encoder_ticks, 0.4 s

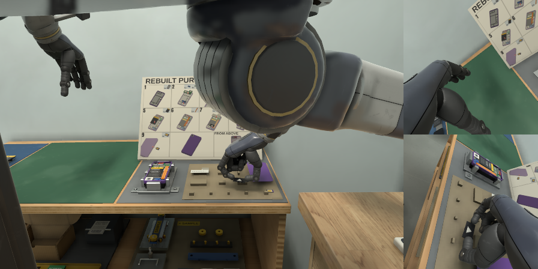R joints 70 74 -97 95 104 -62 -56, 439 -229 27, -1 0 -100, 30 95 0, 15, tips 17 26 107, 18 67 108, 6 44 68, -10 42 60, -22 41 54. L joints 52 99 -64 107 75 -91 53, 489 189 271, 0 0 -100, -100 0 0, 96, tips 15 12 123, 21 -106 124, 4 -106 125, -13 -107 122, -28 -104 102. Torso joints 580. Base. Camera -192 -174 362, 95 6 -31, 5 -100 -3
2850,2890,948,3125,3226,1347,1415,15,17,26,107,18,67,108,6,44,68,-10,42,60,-22,41,54,2643,3171,1318,3262,2907,1016,2654,96,15,12,123,21,-106,124,4,-106,125,-13,-107,122,-28,-104,102,580,0,0,2048

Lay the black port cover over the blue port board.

2738,2917,962,3153,3219,1381,1506,11,17,28,106,18,64,107,6,44,68,-10,42,60,-21,40,54,2643,3170,1316,3263,2905,1017,2655,96,15,12,123,21,-106,124,4,-106,125,-13,-107,122,-28,-104,102,581,0,0,2048
